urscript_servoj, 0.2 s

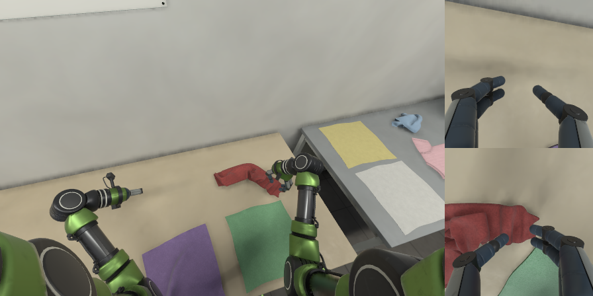R joints 12 3 109 34 -91 123, 502 -252 833, -1 -2 -100, -62 -78 2, 34, tips 0 -25 144, 12 25 146, -12 26 145. L joints 45 -7 125 58 -111 76, 419 371 900, 46 0 -89, 22 -97 12, 45, tips 0 32 146, 12 -31 147, -12 -31 146. Torso joints 599. Base. Head 0 52. Camera 108 0 1599, 62 0 -78, 0 -100 0
servoj([0.2126, 0.0452, 1.9001, 0.5922, -1.5947, 2.1477]) # right
rq_move(186) # right
set_thumb([0.000, -0.025, 0.144]) # right
set_index([0.012, 0.025, 0.146]) # right
set_middle([-0.012, 0.026, 0.145]) # right
servoj([0.7840, -0.1284, 2.1849, 1.0142, -1.9403, 1.3226]) # left
rq_move(163) # left
set_thumb([0.000, 0.032, 0.146]) # left
set_index([0.012, -0.031, 0.147]) # left
set_middle([-0.012, -0.031, 0.146]) # left
set_torso([0.599])
set_base([0.000, 0.000, 0.0000])
set_head([0.0007, 0.8999])

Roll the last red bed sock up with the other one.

servoj([0.2368, 0.0215, 1.8764, 0.6057, -1.5657, 2.1017]) # right
rq_move(171) # right
set_thumb([0.000, -0.030, 0.146]) # right
set_index([0.012, 0.029, 0.147]) # right
set_middle([-0.012, 0.029, 0.147]) # right
rq_move(164) # left
set_thumb([0.000, 0.031, 0.146]) # left
set_index([0.012, -0.030, 0.147]) # left
set_middle([-0.012, -0.030, 0.146]) # left
set_base([0.000, 0.000, -0.0001])
set_head([0.0036, 0.9006])
